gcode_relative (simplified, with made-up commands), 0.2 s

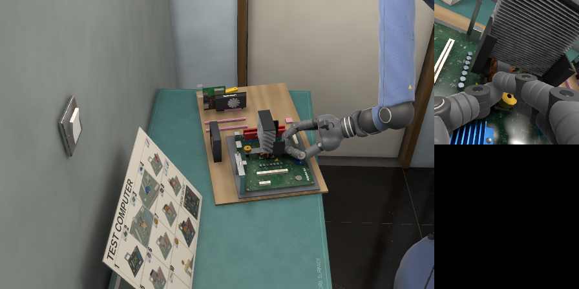R 757 12 865, 91 -4 -42, 14 -90 40, 0, tips 0 -15 175, 15 -6 171, -15 18 178. Base. Camera 830 1218 1939, 8 -74 -67, -100 -9 -3

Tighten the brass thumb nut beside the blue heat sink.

G91 G1 X1.4 Y0.0 Z-0.1 A0.0 B0.0 C-8.3 S0.0
